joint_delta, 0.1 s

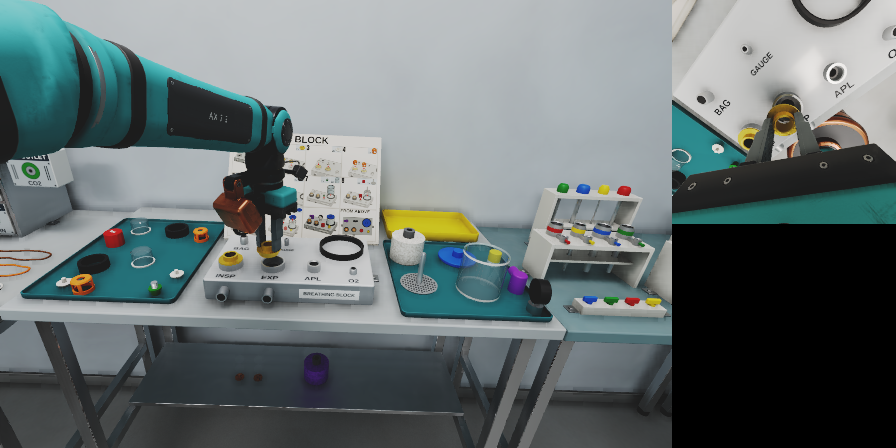R joints 32 -1 104 0 77 -166, 551 -309 108, 0 0 -100, -73 -69 0, 29. Camera -76 -241 436, 86 -29 -41, -30 -95 4

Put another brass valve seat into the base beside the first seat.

R507504505497490498471
